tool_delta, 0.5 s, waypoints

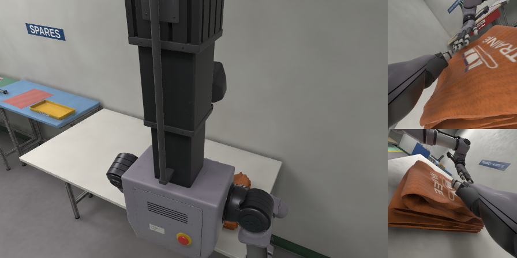R 247 1044 952, -30 90 33, -59 -45 67, 30, tips 55 104 74, 30 143 97, 5 155 100, -20 145 98, -44 122 86. L 108 1018 1112, 32 95 -6, -93 32 17, 29, tips 55 -104 75, 30 -143 97, 5 -153 102, -20 -145 98, -44 -122 85. Base. Camera 1900, 1 53 85, 100 -2 0

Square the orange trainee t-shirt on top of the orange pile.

R507497504497500500499i500499500m500500500r500500500l500500499 L473443549490504514499t500500500i500501501m500500500r500500500l500501501 B500500500
